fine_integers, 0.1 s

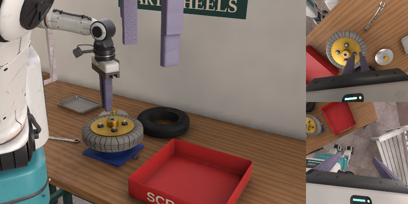R 280 -277 492, 0 0 -100, 0 -100 0, 128. L 398 286 148, 1 1 -100, -4 100 1, 18. Base. Camera 53 -747 620, 41 82 -39, 90 -44 1
27969,-27668,49214,-31411,25,-7,12800,39847,28599,14806,-605,31319,120,1849,0,0,0

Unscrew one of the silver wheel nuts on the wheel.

27986,-27676,49217,-31409,28,-11,12800,39261,27470,15059,313,31429,76,1849,-22,-6,2
